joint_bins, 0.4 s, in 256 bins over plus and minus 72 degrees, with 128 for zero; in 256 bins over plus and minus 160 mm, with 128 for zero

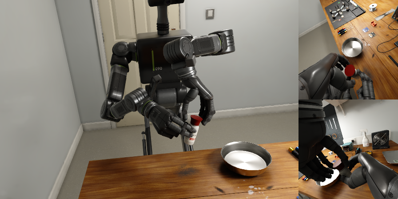R joints 49 13 -28 88 -135 49 -133, 642 5 121, 18 82 -54, 97 -5 24, 26, tips 21 25 124, 24 67 126, 6 64 125, -10 43 56, -22 42 51. L joints 108 -1 -96 47 -96 101 -39, 632 23 155, 22 -32 -92, 1 -94 33, 50, tips 15 -16 124, 22 -79 125, 4 -83 125, -13 -78 122, -28 -80 110. Torso joints 240. Camera 1306 -130 518, -92 2 -39, 5 100 -8

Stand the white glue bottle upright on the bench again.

128 128 128 128 128 128 128 30 128 128 129 128 128 128 128 128 128 128 128 128 128 128 128 132 154 120 182 101 91 92 133 128 127 128 128 129 128 128 131 128 128 128 128 128 128 128 128
